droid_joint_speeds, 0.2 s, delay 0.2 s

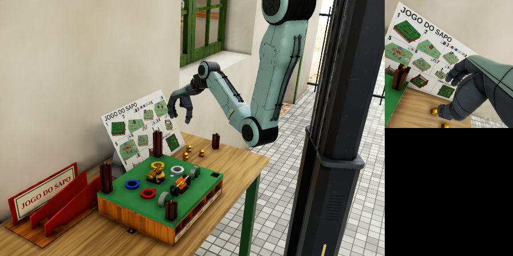R joints 56 2 115 11 -80 -15, 399 -372 235, 2 0 -100, 77 -64 1, 61, tips 19 16 148, 30 97 150, 8 97 150, -14 48 79. Torso joints 834. Base. Camera 268 1071 857, 5 -91 -42, -100 -7 4

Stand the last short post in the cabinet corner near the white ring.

[0.46, 0.18, -0.26, -0.02, 0.07, 0.03, 0.46, 0.000, 0.000, 0.000, 0.000, 0.000, 0.000, 0.000, 0.000, 0.000, 0.000, 0.000, 0.000, 0.000, 0.000, 0.000, 0.00]
